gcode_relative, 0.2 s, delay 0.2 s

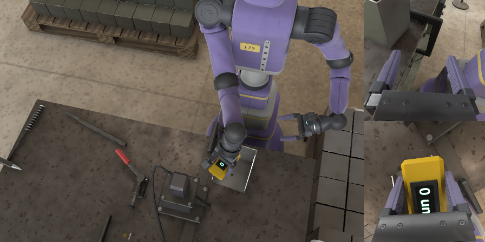R 447 -37 136, 32 -17 -93, -44 -90 1, 56. L 245 138 103, 24 -94 -25, -97 -26 3, 68. Camera 858 48 1310, -41 -19 -89, -27 96 -8

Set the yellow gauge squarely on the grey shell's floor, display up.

T1 G91 G1 X-0.1 Y0.3 Z-0.3 A0.0 B0.0 C0.0 S45.7
